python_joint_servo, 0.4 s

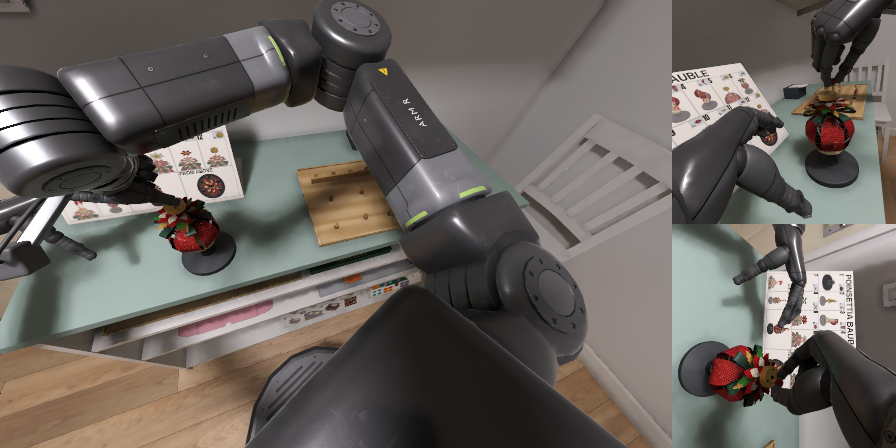R joints 114 17 -92 109 66 -95 53, 473 -29 1007, 15 -46 -87, 89 45 -8, 2, tips 15 34 125, 16 58 125, 7 44 69, -10 41 62, -21 40 56. L joints 68 22 -37 52 114 -88 -45, 562 83 930, -39 -54 -74, -32 84 -44, 96, tips 15 12 123, 21 -106 124, 4 -106 125, -13 -107 122, -28 -104 102. Torso joints 227. Base. Head -43 49. Camera 102 -52 1305, 40 -44 -80, -67 -74 7
right.servo_j([1.987, 0.302, -1.600, 1.910, 1.154, -1.660, 0.925])
right.gripper.move(0.002)
right.move_thumb(0.015, 0.034, 0.125)
right.move_index(0.016, 0.058, 0.125)
right.move_middle(0.007, 0.044, 0.069)
right.move_ring(-0.010, 0.041, 0.062)
right.move_little(-0.021, 0.040, 0.056)
left.servo_j([1.193, 0.375, -0.654, 0.915, 1.984, -1.542, -0.780])
left.gripper.move(0.096)
left.move_thumb(0.015, 0.012, 0.123)
left.move_index(0.021, -0.106, 0.124)
left.move_middle(0.004, -0.106, 0.125)
left.move_ring(-0.013, -0.107, 0.122)
left.move_little(-0.028, -0.104, 0.102)
torso.move(0.227)
base.move(0.000, 0.000, 0.000)
head.move(-0.742, 0.855)

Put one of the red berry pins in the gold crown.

right.servo_j([1.986, 0.302, -1.605, 1.919, 1.146, -1.658, 0.923])
right.gripper.move(0.000)
right.move_thumb(0.016, 0.039, 0.123)
right.move_index(0.016, 0.054, 0.125)
right.move_middle(0.007, 0.044, 0.070)
right.move_ring(-0.010, 0.041, 0.061)
right.move_little(-0.021, 0.039, 0.056)
